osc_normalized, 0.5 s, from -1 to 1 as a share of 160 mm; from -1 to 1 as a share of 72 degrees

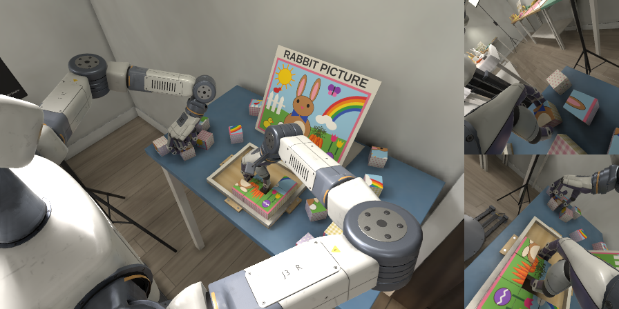R 509 -23 896, -2 -17 -99, 2 99 -17, 41, tips 15 18 124, 24 74 126, 6 74 125, -10 43 56, -22 41 51. L 470 269 895, 0 1 -100, 96 -27 0, 48, tips 15 -15 124, 24 -78 126, 6 -78 125, -10 -40 66, -22 -39 59. Base. Camera 127 -376 1588, 44 52 -73, 69 -72 -10

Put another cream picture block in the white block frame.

[-0.006, -0.001, -0.007, 0.000, 0.000, 0.000, -0.14, -0.008, -0.084, 0.007, 0.000, 0.069, 0.007, 0.001, 0.066, 0.006, 0.001, -0.008, 0.028, 0.002, -0.007, 0.026, -0.002, 0.006, 0.006, 0.000, 0.000, 0.000, 0.42, 0.007, -0.054, -0.005, -0.006, 0.029, -0.005, 0.000, 0.019, -0.005, 0.000, -0.006, -0.007, 0.005, 0.000, -0.007, 0.000, 0.000, 0.000]
